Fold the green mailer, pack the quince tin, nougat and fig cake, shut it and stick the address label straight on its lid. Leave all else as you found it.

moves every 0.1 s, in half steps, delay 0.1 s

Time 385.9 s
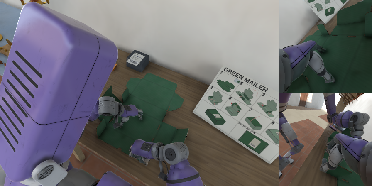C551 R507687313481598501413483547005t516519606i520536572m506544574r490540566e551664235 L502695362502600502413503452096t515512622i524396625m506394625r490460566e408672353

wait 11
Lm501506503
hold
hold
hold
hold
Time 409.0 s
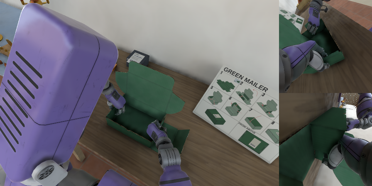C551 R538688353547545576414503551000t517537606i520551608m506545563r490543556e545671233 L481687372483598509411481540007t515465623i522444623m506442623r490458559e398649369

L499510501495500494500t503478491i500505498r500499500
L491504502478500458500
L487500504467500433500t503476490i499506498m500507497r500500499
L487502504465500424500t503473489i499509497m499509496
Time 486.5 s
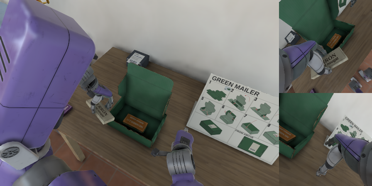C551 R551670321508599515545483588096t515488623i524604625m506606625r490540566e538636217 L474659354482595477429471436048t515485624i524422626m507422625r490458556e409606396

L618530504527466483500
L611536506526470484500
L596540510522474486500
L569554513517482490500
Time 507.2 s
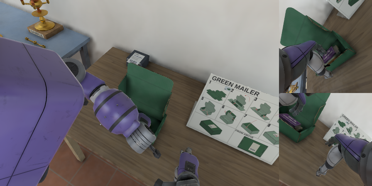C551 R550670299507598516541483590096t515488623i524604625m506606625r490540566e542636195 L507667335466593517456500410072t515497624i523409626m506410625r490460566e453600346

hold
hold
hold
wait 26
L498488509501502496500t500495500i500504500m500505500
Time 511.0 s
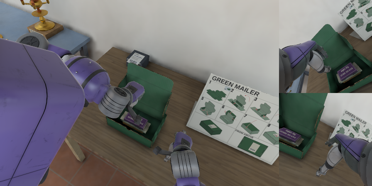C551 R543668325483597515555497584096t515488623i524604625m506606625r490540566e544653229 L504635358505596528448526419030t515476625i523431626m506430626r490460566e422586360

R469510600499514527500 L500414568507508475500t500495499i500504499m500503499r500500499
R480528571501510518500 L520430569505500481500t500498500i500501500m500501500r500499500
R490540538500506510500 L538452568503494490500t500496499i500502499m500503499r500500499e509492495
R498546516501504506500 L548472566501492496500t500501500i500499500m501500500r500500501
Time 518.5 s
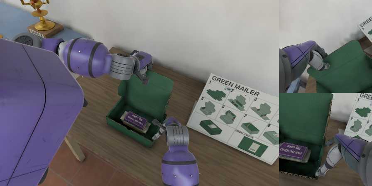C551 R538678342467593515561509579096t516486622i523595627m506606625r490540566e538659246 L515627383519592535455540420007t516466624i523444625m507444625r490460566e420590362

Ri500504498 L485510473552500472500t499496500i500505500m500505500
Ri501505498 L485516470556500468500t500498499i500502499m500501499r500500499e512524504
L485522470559500467500t501483494i498510496m499506496r500500498
L488528473560500469500t504470486i496518491m498512492r500500497
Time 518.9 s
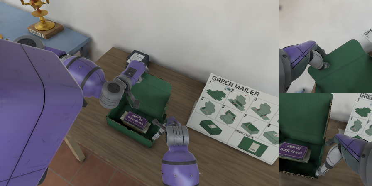C551 R537678342467593514561509579096t516487622i523599625m506606625r490540566e538659246 L512627378537564567469576444005t515465624i525443627m507447625r490460566e422595363

Ri500500501 L490532477560500469500t504465482i495522490m498515491r500500497
Rt494505500i500499501 L492536481562500467500r500500497e542580498
Ri500497501 L494536485562500467500t505467483i495516493m501515491r500500497e532606498
L496534489554500471500m499514491r500500497e515610497
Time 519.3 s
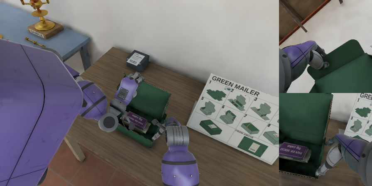C551 R537678342467593514561509579096t516487622i523600626m506606625r490540566e538659245 L510631373548520585491598482000t514462623i521448624m507448624r490460562e430612363

Rt495506501i500499500 L496530492547500476500e505602494
L498520496531500486500i497515493r500499497e499566494
Le497526498
Rt496506501 L502504504504498498500
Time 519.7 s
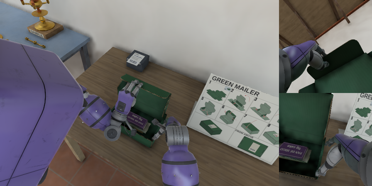C551 R537678342467593514561509579096t516486622i523599626m506606625r490540566e538659246 L509635371549489586505599509000t514462623i522448624m504448624r490459559e430626362

Ri500499500 L502502504r500499498
hold
hold
Lr500499499
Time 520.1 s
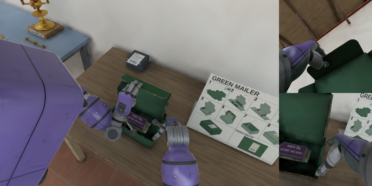C551 R537678342467593514561509579096t517487622i523598626m506606625r490540566e538659246 L509635371548489587506599510000t514462623i521448624m504448624r490457556e430627362

hold
Lt505472487i499513494m501513493
Ri500499500 Lt502488496i500506498m501505497
Lt500501500i499500500m501500500r500501501
Ri500498500 Li499499500m501499500
Lt500501500i499499500m499498500
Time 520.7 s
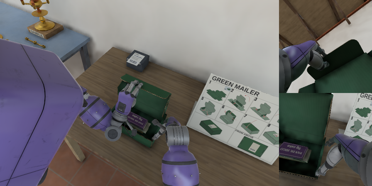C551 R537678342467593514561509579096t517487622i523597626m506606625r490540566e538659246 L509635371548488587506599510002t514463623i522446625m505447625r490458556e430627362

Ri500498501 Lt500502499i499499499m499498499
Lt500504499i499497499m500496499
Ri501498501 Lt500512501i500489500m500487500r500501504
Lt501515501i501482499m501480500r500501505
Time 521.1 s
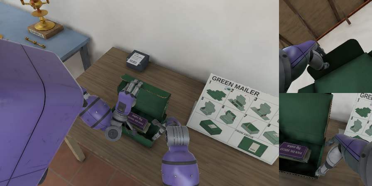C551 R537678342467593514561509579096t517487622i523596627m506606625r490540566e538659246 L509634371548488587506599510009t514466623i521441625m504443624r490458557e430627362

Lt501516502i502478499m502479501r500502506
Ri500499500 Li502482499m502489501r500501505
Li502488499r500500504
hold
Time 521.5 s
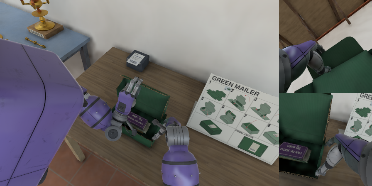C551 R537678342467593514561509579096t517487622i523596627m506606625r490540566e538659246 L509635371548488587506599510048t515483625i523416624m506422625r490460564e430627362

Ri500501500 Li500505501
Li500508502r500500501
Li500508502m501501500
Li500507501
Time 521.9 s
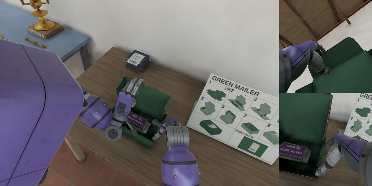C551 R537678342467593514561509579096t517487622i523597627m506606625r490540566e538659246 L509635371548488587506599511049t515484625i524418625m506422626r490460566e430627362

Ri501501499 L501498498499500502500i499507500
L499494494e489502504
L499488489495500503500i499506500e483508505
Rt495506500i500499501 L498480486492500504500i500503500e483508505
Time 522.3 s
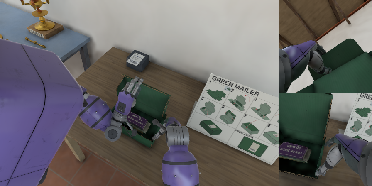C551 R537678342467593514561509579096t517487622i523597626m506606625r490540566e538659246 L509634370548489587505599509045t515484625i523424626m507423625r490460566e429628362

Ri500498501 L498468486492500504500e478502508
L499458489491500505500i500499500e478500508
Ri500501500 L503446492489502507500i500497500e479498507
Rt495506501i500501500 L507434498487500507500e479498507
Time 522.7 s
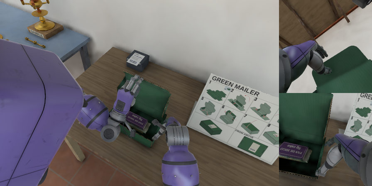C551 R537678342467593514561509579096t517487621i523596627m506606625r490540566e538659246 L508626367549498587501600502045t515484625i523425626m507423625r490460566e424628364

L511438506488500506500e486500504
Ri501501499 L516448512491502505500e490502503
Ri501502499 L524464524493500505500
L531478535495500503500
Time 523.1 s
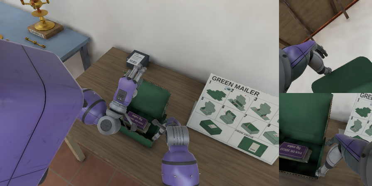C551 R537678342467593514561509579096t517487622i523597626m506606625r490540566e538659246 L511613368549508587496600493046t515484625i523423626m507423625r490460566e423627364

Ri500500501 L530488534
Ri500498501 L521494525497500500500
Ri500499500 L512498514
Ri500501499
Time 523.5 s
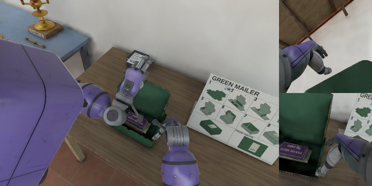C551 R537678342467593514561509579096t517487622i523598627m506606625r490540566e538659246 L516611374548511587495599491046t515484625i523423626m507423625r490460566e424627364

hold
Ri501502499
Rt495506501i501503500
hold
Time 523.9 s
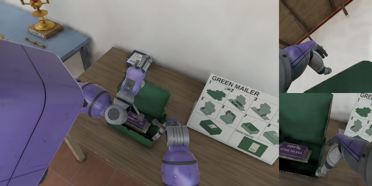C551 R537678342467593514561509579096t517487622i524600626m506606625r490540566e538659246 L517611374548511587495599491046t515484625i523423626m507423625r490460566e424627364

Ri500504499 L503502502
Rt494506501i500505498
Ri500505498 L503502502
hold
Ri500504499 L500502503
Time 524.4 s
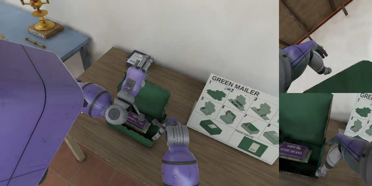C551 R537678342467593514561509579096t516487622i523602625m506606625r490540566e538659246 L517611375548511587495599491046t515484625i523423626m507423625r490460566e424627364

hold
hold
hold
hold
hold
hold
hold
hold
hold
hold
hold
hold
hold
hold
Rt495506501
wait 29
L496512492501500498500
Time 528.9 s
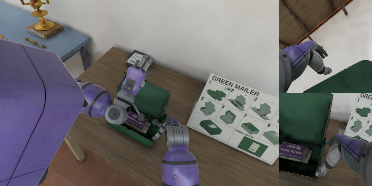C551 R537678342467593514561509579096t516487622i523606624m506606625r490540566e538659246 L517611375548511587495599491046t515484625i523423626m507423625r490460566e424627364

R498522499 L490524480504502498500e498510499
L485530468511502496500e500516497
Rt495506501 L478534460517500491500e501536493
L476540456520500488500e498560486
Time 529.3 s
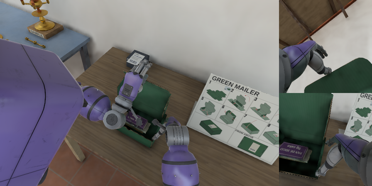C551 R537678342467593514561509579096t516487622i523606624m506606625r490540566e538659246 L514615369549504587498600497044t515482625i523423626m507423625r490460566e424631363

L478546457521500489500e492574481
L478556460521498489500t500504500e490582474
L480566461519498489500t500505500e489584469
L483574466t500507500e484580465
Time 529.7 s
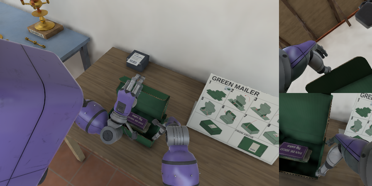C551 R537678342467593514561509579096t517487622i523606624m506606625r490540566e538659246 L508625359548486586507599512041t515479624i523423626m507423625r490460566e422648358

L487580472498500503500t500508500e477578461
L490562480476500514500t500509500
L493546487455500525500t500508500
L495536491441500533500t500508500
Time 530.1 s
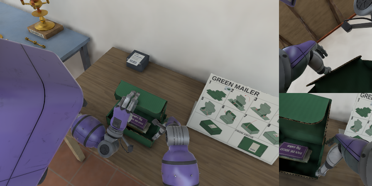C551 R537678342467593514561509579096t516486622i523606624m506606625r490540566e538659246 L505639353549497587502600502043t515482624i523423626m507423625r490460566e418660352

Rt495506501 L496534492437500535500e497534475
L498534496436500536500
L502532501437500535500t500502501e518528471
L503530505437500535500t500496500e528526468
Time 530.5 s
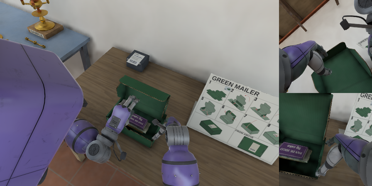C551 R537678342467593514561510579096t517486622i523606624m506606625r490540566e538659246 L504648352543549576476587457051t515489624i523423626m507423625r490460566e419666347

L505532509437500535500t500495500e535514474
L509534515438500533500e541498484
L512534517441500533500e540490491
L512532517453500527500e532484502
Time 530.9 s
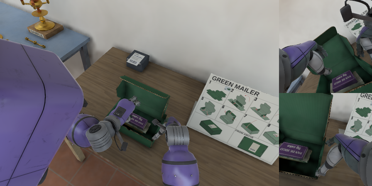C551 R537678342467593514561509579096t517486622i523606624m506606625r490540566e538659246 L504657353525586544458550424046t515484624i523423626m507423625r490460566e427667343

L509526515465500518500e521484506
Rt495506501 L505514509480500510500e510492503
Le504498498
hold
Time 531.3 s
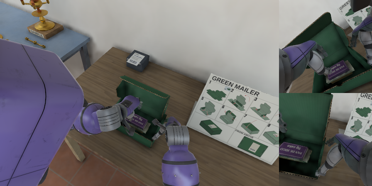C551 R537678342467593514561510579096t517486622i523606624m506606625r490540566e538659246 L505661354513596523453527416046t515484624i523423626m507423625r490460566e430665343

hold
L500502503
hold
hold
hold
hold
hold
Rt496506501
hold
hold
hold
hold
hold
hold
hold
hold
hold
hold
hold
hold
hold
hold
hold
hold
hold
hold
Rt495506501
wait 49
L500498500503500500500
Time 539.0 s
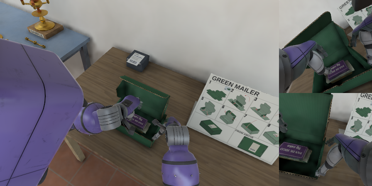C551 R537678342467593514561510579096t517486622i523606624m506606625r490540566e538659246 L505661354513596524453527416046t515484624i523423626m507423625r490460566e429665343

L497488495511500496500
L494474488523500487500
L489454479537500478500
L485438473551502471500
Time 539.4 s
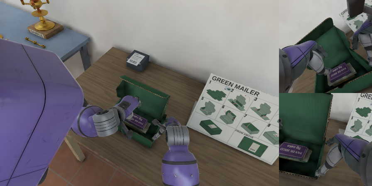C551 R537679342467593514561510579096t517486622i523606624m506606625r490540566e538659246 L504655352522589540457546422046t515484624i523423626m507423625r490460566e428665344

L488430480558502469500e483508502
L493422487559500467500e485524483
L498418496558500469500e486528479
L502416504559500467500
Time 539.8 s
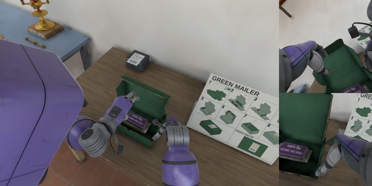C551 R537678342467593514561509579096t517486622i523606624m506606625r490540566e538659246 L503636350541556572472583451046t515484624i523423626m507423625r490460566e424669342

L505420509558500469500
L509424515554500471500
L516446528541500477500e484472530
L524466544531500484500e488470529
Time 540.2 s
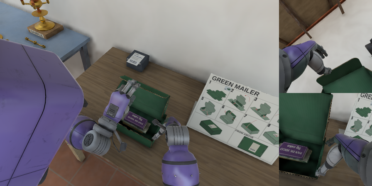C551 R537678342467593514561509579096t517486622i523606624m506606625r490540566e538659246 L505619353549516586492599486046t515484624i523423626m507423625r490460566e421665348

L529482554521500489500e491476521
L531492555515500491500e495482516
L524496544511500493500
L515498530507500498500
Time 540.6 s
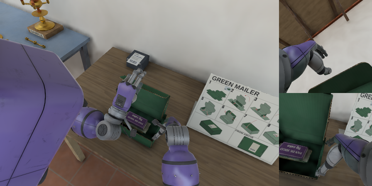C551 R537679342467593514561510579096t517486622i523606624m506606625r490540566e538659246 L511616364549502587499600499046t515484624i523423626m507423625r490460566e420660351

L508498516
hold
L502502501
hold
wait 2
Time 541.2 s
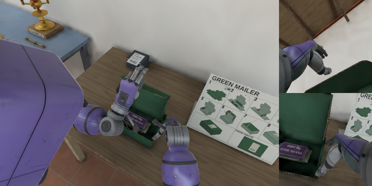C551 R537679342467593514561509579096t517486622i523606624m506606625r490540566e538659246 L511615366549500587499600500046t515484624i523423626m507423625r490460566e420660352

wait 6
L500516497502500497500
L495534491505500497500
L489548479512500494500
L484554469515500491500e481522488
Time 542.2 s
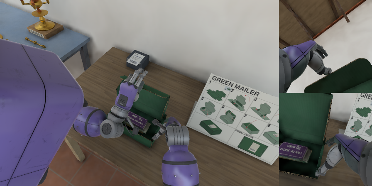C551 R537678342467593514561510579096t517486622i523606624m506606625r490540566e538659246 L510620364549497587502600503045t515483624i523423626m507423625r490460566e417663350

L482564468515500491500e481522485
L484566472512500494500e484524482
L489558479e488522483
L493550487500500500500t500504501
